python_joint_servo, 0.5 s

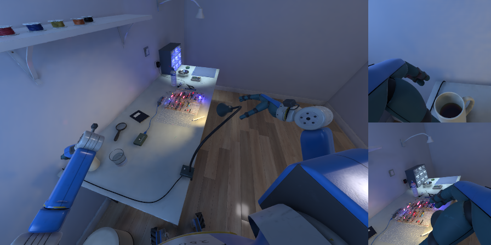R joints -8 36 38 128 70 -68 47, 479 -380 408, 47 69 -54, 86 -49 12, 96, tips 15 -12 123, 21 106 124, 4 106 125. L joints 20 29 -15 98 -16 -104 114, 589 389 189, 43 14 -89, 13 -99 -10, 96, tips 15 12 123, 21 -106 124, 4 -106 125. Torso joints 699. Base. Camera 131 -22 742, 68 -18 -71, -26 -97 0
right.servo_j([-0.133, 0.630, 0.663, 2.231, 1.214, -1.187, 0.823])
right.gripper.move(0.096)
right.move_thumb(0.015, -0.012, 0.123)
right.move_index(0.021, 0.106, 0.124)
right.move_middle(0.004, 0.106, 0.125)
left.servo_j([0.343, 0.513, -0.256, 1.711, -0.281, -1.807, 1.995])
left.gripper.move(0.096)
left.move_thumb(0.015, 0.012, 0.123)
left.move_index(0.021, -0.106, 0.124)
left.move_middle(0.004, -0.106, 0.125)
torso.move(0.699)
base.move(0.000, 0.000, 0.000)

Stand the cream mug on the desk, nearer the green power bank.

right.servo_j([-0.133, 0.630, 0.664, 2.232, 1.215, -1.188, 0.823])
left.servo_j([0.444, 0.428, -0.271, 1.368, -0.390, -1.822, 2.163])
